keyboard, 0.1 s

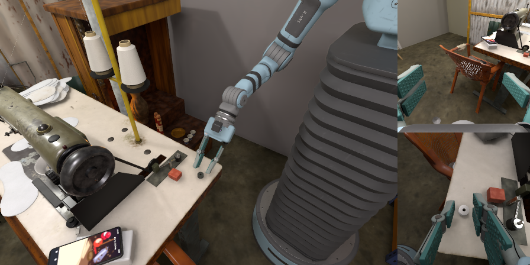R 1 516 421, -43 69 -58, -87 -16 46, 30. L 354 330 -21, -96 29 -3, -4 -2 100, 120. Camera 563, -2 67 74, 100 3 0

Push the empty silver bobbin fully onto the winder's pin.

R> a1 f1 w1
